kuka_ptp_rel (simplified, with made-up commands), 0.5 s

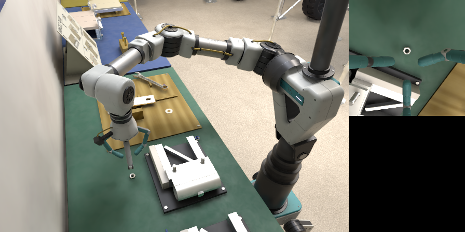R joints 113 20 -97 69 -78 92 -40, 653 -16 73, 0 0 -100, -2 -100 0, 42, tips 0 -28 170, 23 13 168, -23 13 168. Torso joints 211. Base. Camera 658 509 730, -21 -72 -66, -96 28 0

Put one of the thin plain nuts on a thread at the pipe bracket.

PTP_REL {A1 -2.60, A2 0.17, A3 -1.02, A4 0.78, A5 -1.60, A6 -2.78, A7 4.67}
GRIP(26.2)
SET_thumb({thumb_x 0.0, thumb_y 6.3, thumb_z -2.3})
SET_index({index_x -4.4, index_y -2.6, index_z -2.7})
SET_middle({middle_x 4.4, middle_y -2.9, middle_z -2.9})
